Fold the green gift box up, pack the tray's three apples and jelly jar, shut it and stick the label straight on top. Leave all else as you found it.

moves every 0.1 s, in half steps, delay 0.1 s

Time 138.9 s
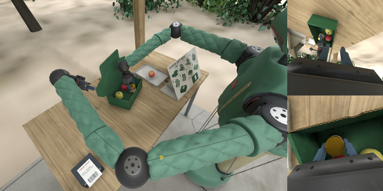C548 R477700446526596490465500406053e568603510 L420642391524581554407503537035e497613273

R503502501
hold
hold
hold
hold
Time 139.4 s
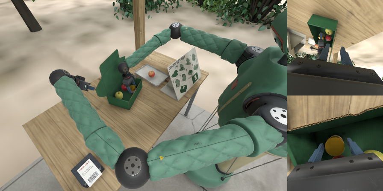C548 R477701446526596490465500406074e567603510 L420642391524581554407503537035e497613273

hold
hold
hold
R503498503
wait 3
R503468501
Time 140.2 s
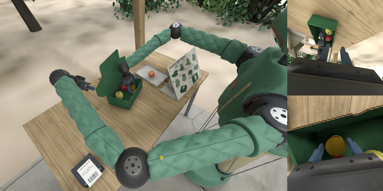C548 R477702446526596490465500406074e568603510 L420642391524581554407503537035e497613273

R505434502
R507402508e504464500
R513394517500500500519e510458505
R526404546501500502500e531460525
R543438576501500504500e548476544
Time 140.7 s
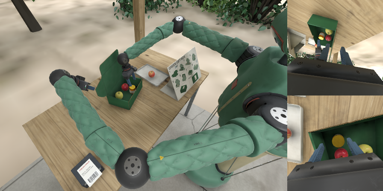C548 R479681448525596491465500406074e572594513 L420642391524581554407503537035e497613273

R556466599501500504500e562494558
R560490604501500504500e564506557
R565498606502500506500e571508559
R567502599503500507500e574508556
R575504594503500509500e583510557
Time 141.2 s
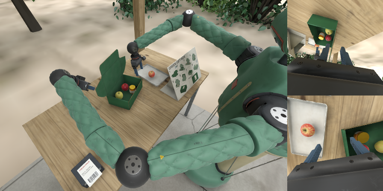C548 R492675473521597492465500406093e592588530 L420642391524581554407503537035e497613273

R583508591504500511500e591510556
R588514580506500515500e596510552
R588522570507500514500
R564528545506500511500
R536532521502500506500
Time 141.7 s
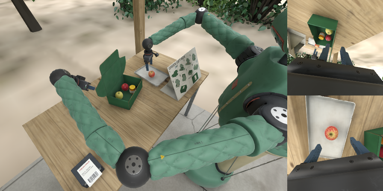C548 R514679495509600496465500406093e621589546 L420642391524581554407503537035e497613273

R513520506
hold
R501496497
R503496497
hold
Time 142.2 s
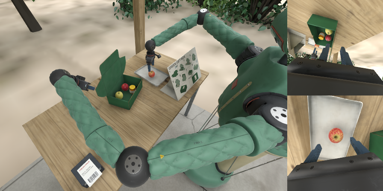C548 R518684499507600497465500406093e627592549 L419642391524581554407503537035e497614273

hold
R501498497
R500498496
hold
R501496497
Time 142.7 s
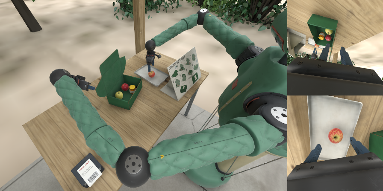C548 R518684498507600497465500406093e627592549 L420642391524581554407503537035e497614273

hold
hold
R501512497
R503530497
R503548497e474524495
R503556497e469524492
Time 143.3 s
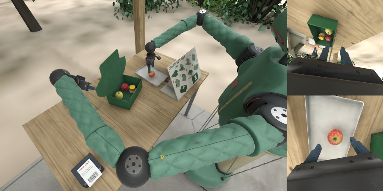C548 R518689498507600497465500406093e626594549 L420642391524581554407503537035e497613273

R503554497e472526493
R505544496501500502497e474524493
R503532497
R503522497
R504510499500500500497
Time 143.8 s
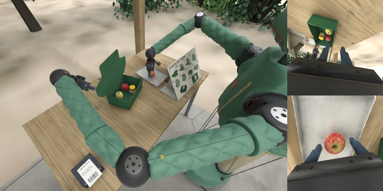C548 R519702497506600497465500406090e623598548 L420642391524581554407503537035e497614273

hold
R502496499500500500497
hold
R501496497500500500497
hold
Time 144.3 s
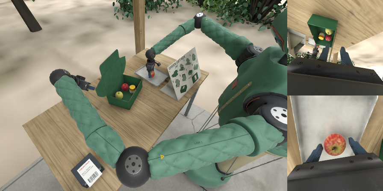C548 R519703497507600497465500406081e623599548 L420642391524581554407503537035e497613273

R502496499500500500497
hold
R502496499500500500497
hold
R502498499500500500497
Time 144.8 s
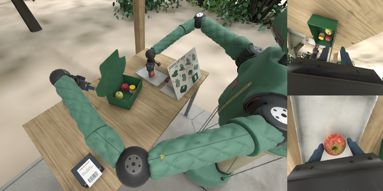C548 R519703497507600497465500406075e623599548 L420642391524581554407503537035e497614273

hold
R501496497500500500497
R501496497
R502496499501500502497
hold
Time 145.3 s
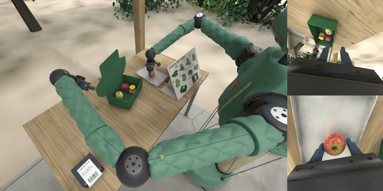C548 R519703497507600497465500406069e623599548 L420642391524581554407503537035e497614273

R502496499500500500497
hold
R501498497502500499497
hold
R502492499500500500500
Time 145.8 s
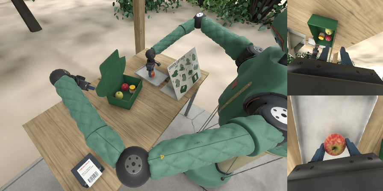C548 R519703497507600498465500406063e623599548 L420642391524581554407503537035e497614273

R502470499500500500497
R499440498
R496412495e496472495
R488398490e488460490
R463406475e457464477
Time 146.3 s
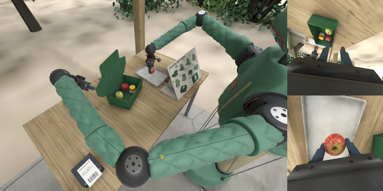C548 R518689497506600498465500406063e625595548 L420642391524581554407503537035e497613273

R437424457e427472465
R423448441e404482455
R421470431e400490450
R425480419e395494443
R437484410e402502443
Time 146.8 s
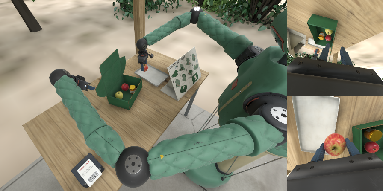C548 R500675483507600498465500406063e609586540 L419642391524581554407503537035e497614273

R443486406e405502439
R447490403e408504436
R453492402e414508436
R453494398e412512430
R454496400e418512430
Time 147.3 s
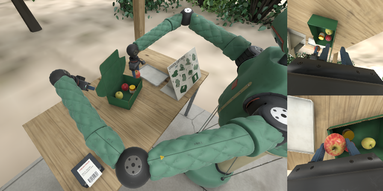C548 R484672456507600498465501406063e587584525 L420642391524581554407503537035e497613273

R454494400e421512427
R457496401e422516422
R459502400e423524420
R463528411e429536424
R468556426e436550430
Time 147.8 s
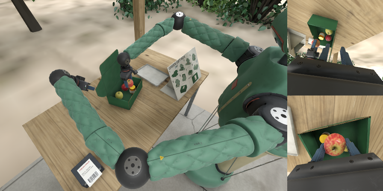C548 R472673429507600498465501406063e568585507 L419642391524581554407503537035e497613273

R482584458e452564452
R494598485e468570471
R503594501e475566479
R503574503e481560484
R503546501e487548488
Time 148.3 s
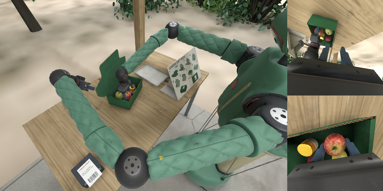C548 R468695421507600498465501406063e559597497 L419642391524581554407503537035e497613273

R503528501498500501522e489534489
R503512501
hold
R503496501
hold
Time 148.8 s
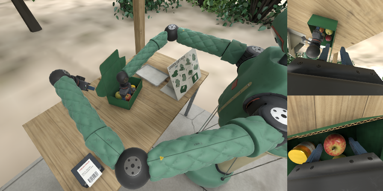C548 R468703421507600497465500406085e558601496 L420642391524581554407503537035e497613273

hold
hold
hold
R503496503
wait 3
R503466501
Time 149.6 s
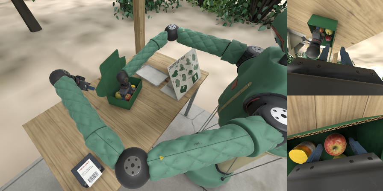C548 R468703421507600497465500406085e558601497 L420642391524581554407503537035e497613273

R503430501
R503398501501500502500e503460497
R506380504500498500497e505450496
R506372515500488500500e511452502
R506380532500476500500e517462511
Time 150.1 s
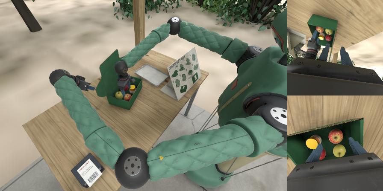C548 R468683422506600497466500406085e561590499 L420642391524581554407503537035e497613273

R506396557501458502500e524474523
R510420579499440503497e530488536
R514438589499434503500e532502539
R513442591499432503497e534502539
R511444592500430504500e533502537
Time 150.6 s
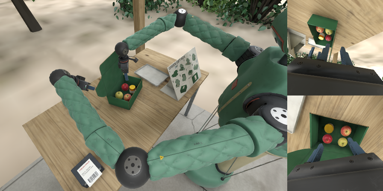C548 R470658438505600499508499400079e571581509 L420642391524581554407503537035e497613273

R512444589500430504497e532504535
R513446587501432502500e528508530
R513444591501430502497e530506529
R510444590500432504500e528510528
R504446590500434504497e524510523
